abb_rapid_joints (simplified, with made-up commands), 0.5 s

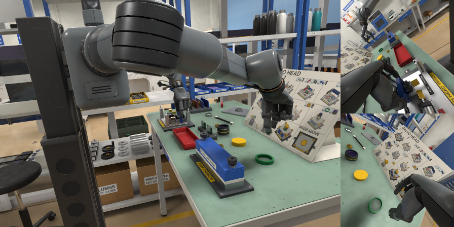R joints 24 91 -38 123 70 -42 22, 537 -299 131, -1 -1 -100, 90 43 -1, 23, tips 17 19 124, 26 73 125, 6 44 75, -13 40 67. L joints 19 89 -38 131 104 -48 -48, 399 214 66, -2 0 -100, -11 99 0, 33, tips 16 -11 124, 26 -77 125, 6 -45 64, -14 -43 57. Torso joints 670. Base. Camera 86 -817 377, 23 93 -28, 96 -26 -8
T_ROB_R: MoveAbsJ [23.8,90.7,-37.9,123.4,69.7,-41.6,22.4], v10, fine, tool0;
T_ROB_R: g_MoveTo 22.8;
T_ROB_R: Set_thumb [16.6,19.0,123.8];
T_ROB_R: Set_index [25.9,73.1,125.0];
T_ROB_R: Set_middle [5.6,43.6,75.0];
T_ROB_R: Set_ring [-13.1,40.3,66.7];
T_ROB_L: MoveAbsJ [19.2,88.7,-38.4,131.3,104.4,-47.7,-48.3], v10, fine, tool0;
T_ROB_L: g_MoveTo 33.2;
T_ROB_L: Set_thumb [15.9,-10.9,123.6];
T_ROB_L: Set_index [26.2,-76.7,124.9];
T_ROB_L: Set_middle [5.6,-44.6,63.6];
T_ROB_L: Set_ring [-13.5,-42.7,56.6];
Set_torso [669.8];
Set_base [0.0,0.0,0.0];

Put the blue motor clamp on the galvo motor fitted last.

T_ROB_R: g_MoveTo 22.6;
T_ROB_R: Set_thumb [16.6,18.9,123.7];
T_ROB_R: Set_index [26.1,72.9,125.0];
T_ROB_R: Set_middle [5.6,43.3,74.3];
T_ROB_R: Set_ring [-13.2,40.3,66.8];
T_ROB_L: MoveAbsJ [19.2,88.8,-38.3,131.3,104.6,-47.7,-48.4], v10, fine, tool0;
T_ROB_L: g_MoveTo 36.8;
T_ROB_L: Set_thumb [15.7,-8.1,123.6];
T_ROB_L: Set_index [26.3,-79.7,125.0];
T_ROB_L: Set_middle [5.6,-44.2,63.8];
T_ROB_L: Set_ring [-13.5,-42.8,56.7];
